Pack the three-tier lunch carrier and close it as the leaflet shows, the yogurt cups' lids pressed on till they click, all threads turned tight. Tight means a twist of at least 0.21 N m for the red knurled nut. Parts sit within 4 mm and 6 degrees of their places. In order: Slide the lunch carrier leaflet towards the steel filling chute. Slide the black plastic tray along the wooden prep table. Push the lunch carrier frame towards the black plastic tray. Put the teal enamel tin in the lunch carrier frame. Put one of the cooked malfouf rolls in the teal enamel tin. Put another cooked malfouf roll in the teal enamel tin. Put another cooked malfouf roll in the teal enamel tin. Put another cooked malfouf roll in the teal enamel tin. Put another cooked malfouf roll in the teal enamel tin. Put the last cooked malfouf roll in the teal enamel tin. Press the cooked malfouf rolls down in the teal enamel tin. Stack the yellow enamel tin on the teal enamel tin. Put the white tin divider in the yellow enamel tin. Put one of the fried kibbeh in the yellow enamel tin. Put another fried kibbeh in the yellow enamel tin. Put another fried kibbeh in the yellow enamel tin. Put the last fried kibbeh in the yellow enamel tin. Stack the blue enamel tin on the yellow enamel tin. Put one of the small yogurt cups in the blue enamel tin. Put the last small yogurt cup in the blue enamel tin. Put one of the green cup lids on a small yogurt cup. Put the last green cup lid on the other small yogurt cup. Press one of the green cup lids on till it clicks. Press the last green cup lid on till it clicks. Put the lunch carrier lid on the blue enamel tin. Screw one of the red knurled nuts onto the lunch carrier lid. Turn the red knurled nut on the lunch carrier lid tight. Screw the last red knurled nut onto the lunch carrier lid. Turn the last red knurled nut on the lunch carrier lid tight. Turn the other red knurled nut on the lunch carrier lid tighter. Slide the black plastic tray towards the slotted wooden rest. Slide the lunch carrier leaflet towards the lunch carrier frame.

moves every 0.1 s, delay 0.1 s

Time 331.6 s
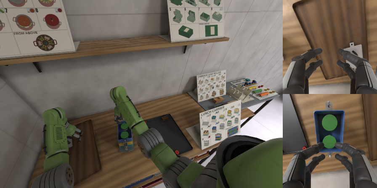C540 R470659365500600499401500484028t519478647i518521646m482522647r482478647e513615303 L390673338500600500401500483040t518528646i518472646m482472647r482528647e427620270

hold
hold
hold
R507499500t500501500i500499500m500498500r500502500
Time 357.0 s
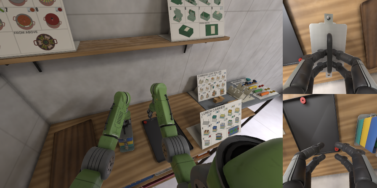C540 R528657371500600500401500484027t519479647i518521646m482521647r482479647e538618298 L472663359493600499401493488000t518508644i518497643m482495643r482505643e462615284

Lt500497498i500506497m500507497r500493497
Lt500504501i500496502m500497502r500503502
hold
hold
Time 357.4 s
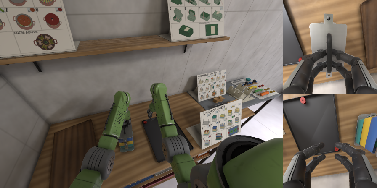C540 R528657371500600500401500484027t519479647i518521646m482521647r482479647e538618298 L472663359493600499401493488000t518511644i518495644m482492644r482507644e462615285

Lt500497499i500504498m500504498r500496498
Lt500487495i500517491m500518491r500483491
Lt500480490i500527483m500528483r500472482
Lt500485493i500521488m500523487r500477487
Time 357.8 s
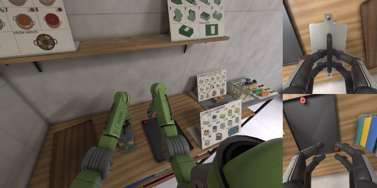C540 R528657371500600500401500484027t519479647i518521646m482521647r482479647e538618298 L472663359493600499401493488000t518508644i518497643m482494643r482505643e462615284

Lt500493497i500511495m500513494r500487494
Lt500499500i500501500m500503499r500497499
Lt500503501i500497501m500498501r500502501
Li500497501
hold
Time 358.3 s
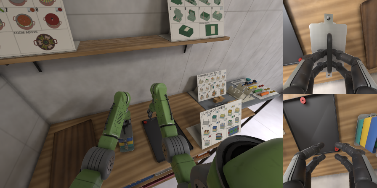C540 R528657371500600500401500484027t519479647i518521646m482521647r482479647e538618298 L472663359493600499401493488000t518509645i518496644m482494644r482506644e462615284

Lt500492497i500510495m500511495r500489495
Lt500484492i500522487m500522487r500478487
Lt500481490i500526484m500525483r500475483
Lt500489494i500516491m500516490r500484490
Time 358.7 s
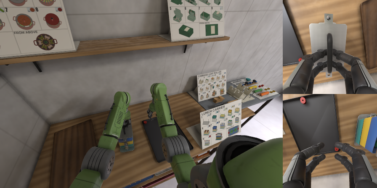C540 R528657371500600500401500484027t519479647i518521646m482521647r482479647e538618298 L472663359493600499401493488000t518508644i518497643m482494643r482505644e462615284

L499498498501500500500t500496498i500506497m500506497r500494497
L499496498503499501500t500503501i500496502m500497502r500503502
L500495497505499501500t500503501
L500494496506499501500r500502501
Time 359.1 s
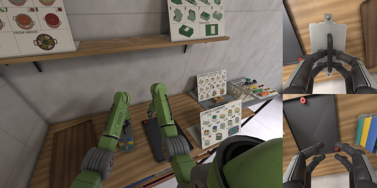C540 R528657371500600500401500484027t519479647i518521646m482521647r482479647e538618298 L472662359493600501401493487000t518509644i518497644m482494643r482506644e462615283

L500494496506499501500t500496498i500506497m500506497r500494497
L500495497505499501500t500487494i500518490m500519490r500481490
L500496497503500501500t500480490i500527483m500527483r500473483
L500497498
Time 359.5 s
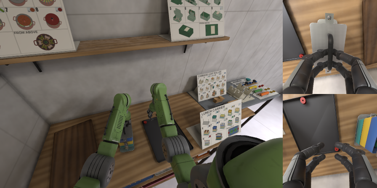C540 R528657371500600500401500484027t519479647i518521646m482521647r482479647e538618298 L472660358491599509401493485000t518507643i518498643m482496642r482504643e462619279

Lt500487494i500519489m500521489r500479488
Lt500486494i500520489m500522489r500477488
Lt500485493i500521488m500523488r500476487
Lt500487494i500518490m500519490r500480490
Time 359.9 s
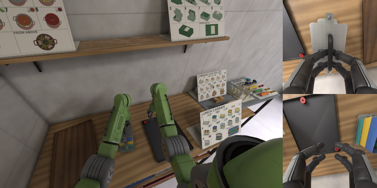C540 R528657371500600500401500484027t519479647i518521646m482521647r482479647e538618298 L472660358491599510401492485000t518507644i518498644m482497643r482503643e463619279

Lt500489495i500516492m500516492r500483492
Lt500493498i500510496m500511496r500488495
Lt500491496i500513494m500515493r500484492
L499499499500499500500i500513493m500516492r500482491
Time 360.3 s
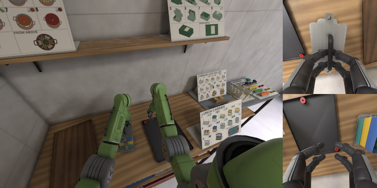C540 R528657371500600500401500484027t519479647i518521646m482521647r482479647e538618298 L472660358491599510401492485000t518507645i518498644m482496645r482505646e463619279

L498499499499499500500t500488493i500517490m500518490r500481489
L498499499498499499500t500485492i500520488m500521488r500478487
L498499500t500483491i500523486m500524486r500475485
L498499499500499500500t500482490i500525484m500526483r500473482
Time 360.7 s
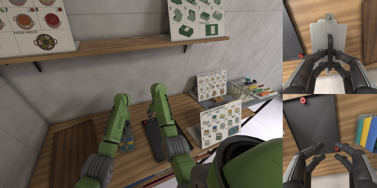C540 R528657371500600500401500484027t519479647i518521646m482521647r482479647e538618298 L472660358491599508402493484000t518507645i518498644m482498645r482503645e462618280

Lt500484492i500522487m500524486r500475485
L500499499500500500500t500487494i500518490m500520489r500478488
L500499499t500490495i500513493m500516492r500483491
Lt500492496i500511495m500513494r500486493
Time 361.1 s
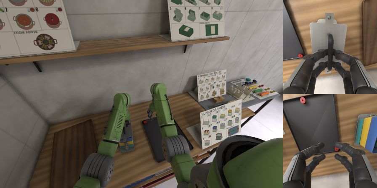C540 R528657371500600500401500484027t519479647i518521646m482521647r482479647e538618298 L472660358491599508402493483000t518508646i518498644m482497645r482504646e462618280

hold
hold
Lt500490495i500514492m500516491r500482490
Lt500488494i500517490m500519489r500479488
L499498498t500487493i500518489m500521488r500478487
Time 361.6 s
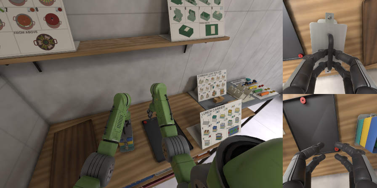C540 R528657371500600500401500484027t519479647i518521646m482521647r482479647e538618298 L472660358491599507402493484000t518508645i518498644m482497645r482504646e462618280

Li500518490
L499498498r500479488
hold
hold
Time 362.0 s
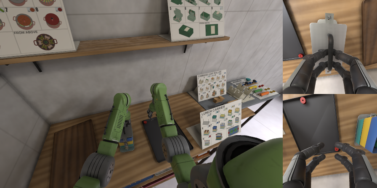C540 R528657371500600500401500484027t519479647i518521646m482521647r482479647e538618298 L472660358491599508402493483000t518508645i518498644m482497645r482504646e462618280

Lt500486494r500477487
L499499499499500500500t500486493i500519489m500522487r500476486
Lr500475485
L499500499499500499500t500484492i500520488m500524486r500474484
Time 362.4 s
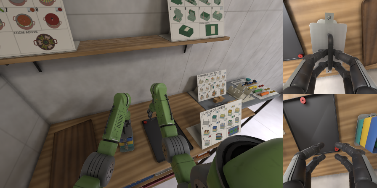C540 R528657371500600500401500484027t519479647i518521646m482521647r482479647e538618298 L472660358491599507402492484000t518508646i518498645m482497646r482505647e462618280

L500501499498500499500i500521488r500473484
L499501500497500500500i500522487m500525485r500472483
L499501500497500500500t500483491
L499501500497500499500t500483491i500523486m500526484r500471482
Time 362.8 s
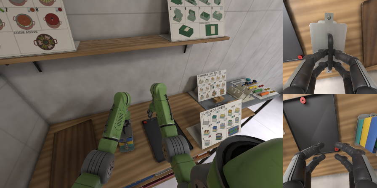C540 R528657371500600500401500484027t519479647i518521646m482521647r482479647e538618298 L472661359492600503402492484000t518508646i518498645m482497646r482506647e462616283

L499501499497500499500t500482490i500524485
Lm500527483r500469481
Lt500481489i500525484m500528482r500469480
Lr500468480
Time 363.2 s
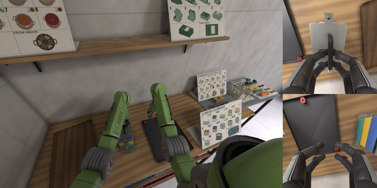C540 R528657371500600500401500484027t519479647i518521646m482521647r482479647e538618298 L472662359492600500402493484000t518508646i518498645m482497646r482506647e462615284

Lt500480489i500526483m500529481r500468479
Lr500467479
Li500527482m500530480r500467478
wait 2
L500501498
L500504498
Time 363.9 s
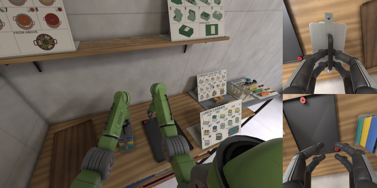C540 R528657371500600500401500484027t519479647i518521646m482521647r482479647e538618298 L472662359492600500402493484000t518508646i518498645m482497646r482506647e462615284

L500505499
L500504499
hold
hold
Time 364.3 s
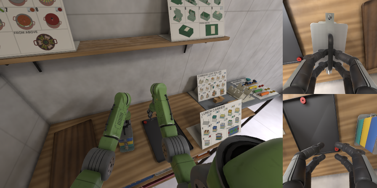C540 R528657371500600500401500484027t519479647i518521646m482521647r482479647e538618298 L472664359492600500402492484000t518508646i518498645m482497646r482506647e462616284

hold
R498501499500496500500t500505500i500495500m500495500r500505500 Lt500482490i500523485m500526483r500471481
R497504501500491500500e499497502 Lt500494496i500507494m500510493r500487491
R495508503500483500500t500505500m500494500r500505500e498497502 Lt500509500i500488501m500489500r500508498e500498501
R493511504501476500500t500505500i500495500m500494500r500506500 Lt500514501i500481502m500482501r500515500
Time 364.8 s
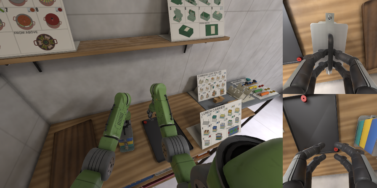C540 R527658371500600500403500477020t519482647i518518647m482518647r482482647e538618298 L472665359492600500402493484000t518508646i518498645m482496646r482506647e462616284

R492514505501472500500t500505500i500495500m500494500r500506500
R491514506501470500500t500505500i500495500m500494500r500506500 Lt500507501
R491514506500469500500t500505500i500495500m500494500r500506500
R491514506500469500500t500505500i500495500m500494500r500506500 Lr500502500
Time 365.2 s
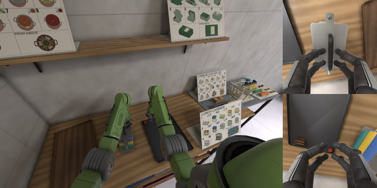C540 R524664374500600500419500441009t519488647i518513647m482511647r482489647e537619300 L472665359492600500402493484025t518521647i518480646m482480646r482520647e462616284

R491514506501469500500t500505500i500495500m500494500r500506500
R491515505501469500500t500505500i500495500
R491515505501469500500i500495500m500497499
R491514506501469501500t500509496i500487494m500484493r500516493 L500498498
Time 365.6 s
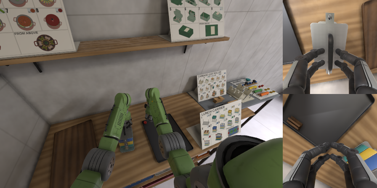C540 R521671377500600499455499410000t519494647i518508647m482507648r482493648e535619302 L472665359492600500402493484027t518521647i518479647m482479647r482521647e462616284

R492514506501470501500t500511495i500483492m500482491r500518491 L500493498
R492514506501470500500t500505498i500493497m500492496r500508496 L499485498
R491515506501469500500t500503498i500496498m500494497r500506497 L499473499
R491515506501469500500t500502498i500497498m500495497r500505497 L497466498
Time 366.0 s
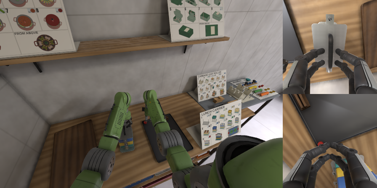C540 R517678381500600499500499400000t519495647i518506647m482505647r482494647e534618305 L472662359493600500402493484027t518521647i518479647m482478647r482522647e463615284

R491514506501469500500i500496498 L490470496
R491514506501469500500t500503499i500495498m500494497r500506497 L481482493
R491514506501469500500 L468496490500500499500
R491514506501470500500 L457508488
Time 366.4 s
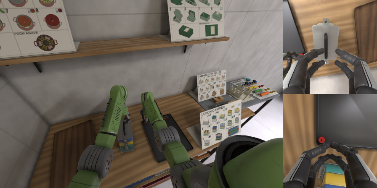C540 R513685384500600500546499411000t519494646i518507647m482506647r482494647e531617309 L468651358493600500402493484027t518521647i518479647m482478647r482522647e460610284

R492514505501471500500t500503498 L451513486499500498500
R492512505501473501500 L448514486
R494508503501481501500m500495497 L448514486500500499500
R497505501500488500500r500505497 L449515485500500499500
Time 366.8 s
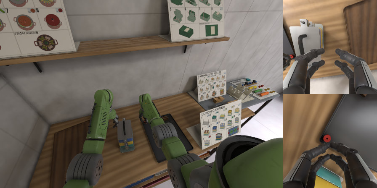C540 R510692388500600500582500442000t519494646i518507647m482506647r482494647e529616314 L445656352496600500401496484027t518521647i518479647m482478647r482522647e449616277

L449514485
R500499499 L449514485500500499500
R500499498501500500500i500496498m500495498 L449515485
L448515485500500499500
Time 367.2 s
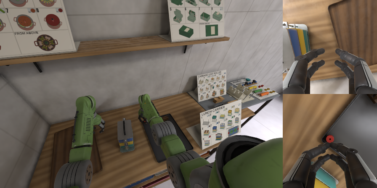C540 R509693388500600500586500449000t519494646i518507647m482506646r482494646e529615315 L426662347497600500401498484027t518521647i518479647m482478647r482522647e442619274

L448514486
L449513486500500499500
L454513487
Rm500496498r500504498 L459511488
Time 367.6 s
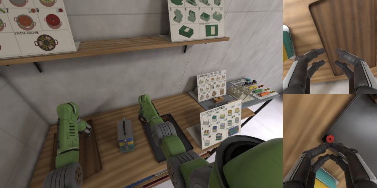C540 R509693388500600500586500449000t519494646i518507646m482506646r482494646e529616314 L403669342500600500401500484027t518521647i518479647m482478647r482522647e432621272

R501499499 L470508491500500500500
L482504494
L493501497
Rt500502499 L499500498
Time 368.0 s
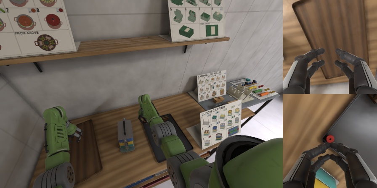C540 R509693388500600500586500449000t519494646i518507646m482506646r482494646e529616314 L390673339501600500401501484027t518521647i518479647m482478647r482522647e426621271

hold
hold
hold
hold
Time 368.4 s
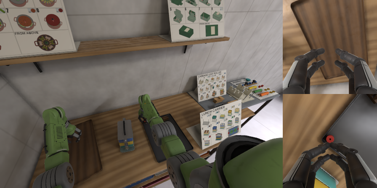C540 R509693388500600500586500449000t519494646i518507646m482506646r482494646e529616314 L389673339500600500401500484027t518521647i518479647m482478647r482522647e426621271

Ri500497498 L501500499
Rr500504498
L502499499
hold
Rm500497498
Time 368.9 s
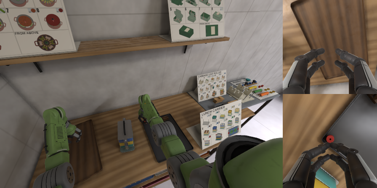C540 R509693388500600500586500449000t519494646i518507646m482506646r482493646e529616314 L389673339500600500401500484027t518521647i518479647m482478647r482522647e426621271

R501500499
R502504500
R502510501
R502515501
R502515502e499501505 Le499495501
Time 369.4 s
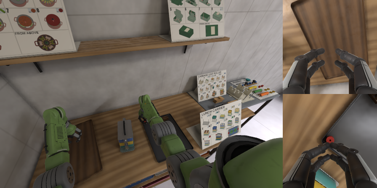C540 R510696389500600500586500449000t519494646i518507646m482507646r482494646e529616316 L389673339500600500401500484027t518521647i518479647m482478647r482522647e426622271

R502513501i500496499
R501510499
hold
R501500498
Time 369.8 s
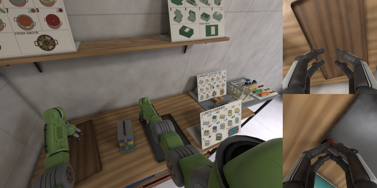C540 R510702390500600500586500449000t519494646i518507646m482507646r482494646e529616318 L389673338500600500401500484027t518521647i518479647m482478647r482522647e426621271

R503501496t500515492i500478488m500478488r500521488
R505501495t500527482i500463473m500462472r500538472
R507500494t500534475i500456461m500455461r500545461
R509500494i500456462
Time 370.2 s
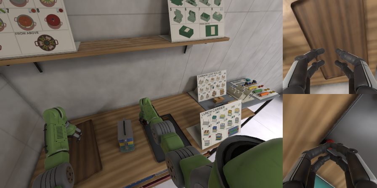C540 R511702389500600501586500449000t519496645i518505645m482505645r482495645e530617317 L389673339500600500401500484027t518521647i518479647m482478647r482522647e426621271

R509500494m500456462
R508499494
R506497495m500455462r500545462
R504494497
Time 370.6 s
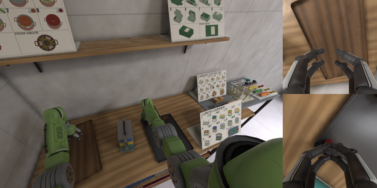C540 R514702387500600500586500449000t519497645i518505645m482504645r482496645e532620313 L389673339500600500401500484027t518521647i518479647m482478647r482522647e426621271

R502491498t500532477
R501491499i500455462r500546461
R500493499
hold
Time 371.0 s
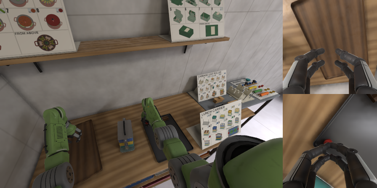C540 R515699387500600500586500449000t519497645i518505645m482504645r482496645e532620312 L389673339500600500401500484027t518521647i518479647m482478647r482522647e426621271

Rm500454461
hold
R501499499t500529479i500459466m500458465r500542465
R501498499500496501500t500519487i500470479m500470478r500531478
R501497500500492501500t500497497i500495495m500496494r500504494
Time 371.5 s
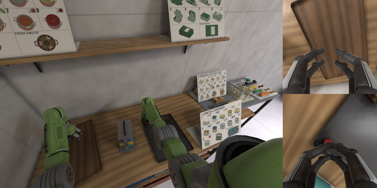C540 R515699387500600500587500451000t519497645i518506645m482504645r482495646e532619312 L389673339500600500401500484027t518521647i518479647m482478647r482522647e426621271

R502496501500485500500t500482501i500516501m500517500r500483500
R503495502500478500500t500481502i500519503m500520502r500480502
R503493503500473500500i500518504m500518503r500483503
R502493503500471500500t500494501i500509502m500509502
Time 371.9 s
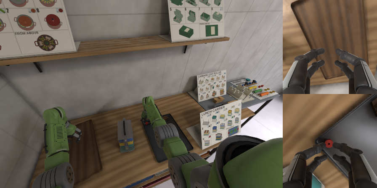C540 R516697388500600500596500473023t519480646i518518646m482519646r482481646e532618313 L389673339500600500401500484027t518521647i518479647m482478647r482522647e426621271

R502493503500471500500t500499500i500502500m500502500r500498500
R503493503500471500500t500501500
R503492503501472500500m500499500r500501500
R503493502500475500500t500501500i500499500m500499500
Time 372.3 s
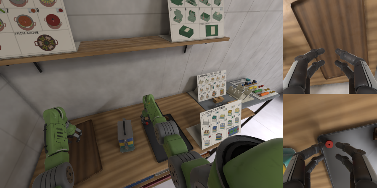C540 R517694390500600500598500522029t519477646i518523647m482523646r482477647e533615315 L389673339500600500401500484027t518521647i518479647m482478647r482522647e426621271

R502496501500482500500t500501500r500501500
R501497500500489500500m500499500r500501500
R501498499500495500500
Rt500501500i500499499m500499500r500501500
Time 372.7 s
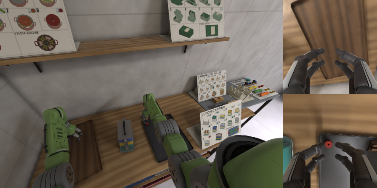C540 R517693391500600500591500540028t519478646i518522647m482522646r482478647e533613316 L389673339500600500401500484027t518521647i518479647m482478647r482522647e426621271

Rm500499500r500501500
R500499498500500500500i500499500
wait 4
R499504499
R498511500
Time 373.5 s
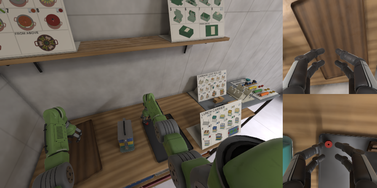C540 R517693391500600500591500541026t519479646i518521647m482521646r482479647e533613316 L389673339500600500401500484027t518521647i518479647m482478647r482522647e426621271

R497519500
R498523500e497505508
R499520499
R500512498
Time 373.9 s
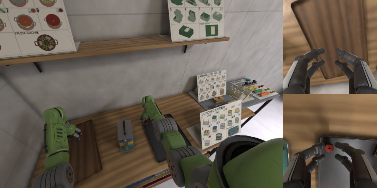C540 R516700391500600500591500541026t519479646i518521647m482521646r482479647e532613319 L389672339500600500401500484027t518521647i518479647m482478647r482522647e426620271

R501504499
hold
hold
R500498498
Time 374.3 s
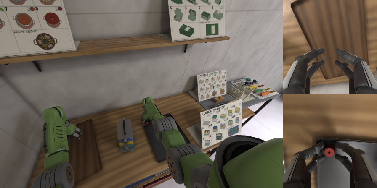C540 R516703391500600500591500541026t519479646i518521647m482521646r482479647e531614320 L389672339500600500401500484027t518521647i518479647m482478647r482522647e426620271

hold
Rt500502500i500497500m500498500r500503500
Rt500504500i500494500m500496500r500505500
Rm500496500
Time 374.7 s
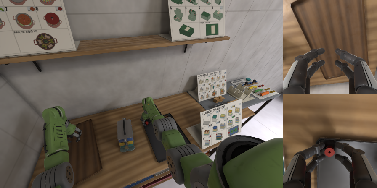C540 R516703391500600500591500541024t519480646i518520647m482521646r482480647e531614320 L389672339500600500401500484027t518521647i518479647m482478647r482522647e426620271

Rt500504500i500494500m500496500r500505500
Rt500504500i500494499m500496500r500505500
Rt500504500i500494499m500496500r500505500
Rt500504500i500495500m500496500r500505500
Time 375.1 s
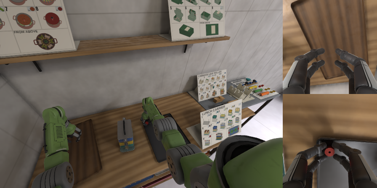C540 R516703391500600500591500541011t519485646i518513647m482516646r482486647e531614320 L389672339500600500401500484027t518521647i518479647m482478647r482522647e426620271

Rt500504500i500496500m500496500r500505500
Rt500504500i500496500m500496500r500505500
Rt500504500i500495500m500495500r500505500
Rt500504501m500501500r500500499
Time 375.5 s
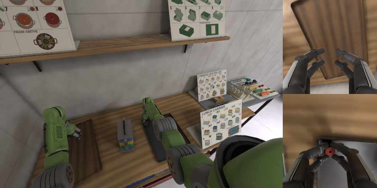C540 R516703391500600500591500541002t519490646i518508647m482512647r482490647e531614320 L389672339500600500401500484027t518521647i518479647m482478647r482522647e426620271

Rt500504501m500501500
Rt500504500r500500499
R501500498t500502498i500494497m500493498r500508498
Rt500503497i500491496m500490497r500510497
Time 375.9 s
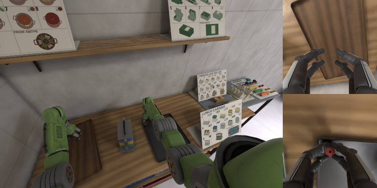C540 R516703391500600500591500541000t519493647i518507647m482513647r482489646e531614320 L389672339500600500401500484027t518521647i518479647m482478647r482522647e426620271

R501500499t500502498i500494497m500493498r500507498
R500500499i500494498m500494498r500507498
R500500498i500493497m500493497r500508497
Rt500504498m500492497r500509497
